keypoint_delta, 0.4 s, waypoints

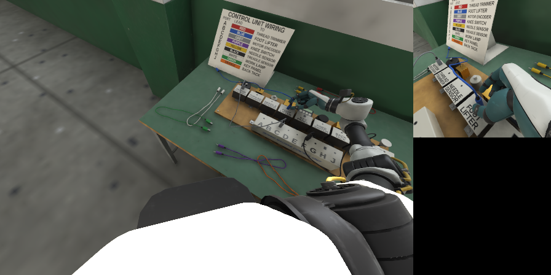R 433 520 470, -74 67 8, 6 -6 100, 14, tips 14 27 124, 15 67 125, 6 44 74, -10 41 64, -22 39 59. Base. Head -12 57. Camera 614, 1 88 47, 100 -1 0

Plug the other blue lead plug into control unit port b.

R514482498501499505500499496t500500500i499500500m500500500r500499501l500500500 B500500500
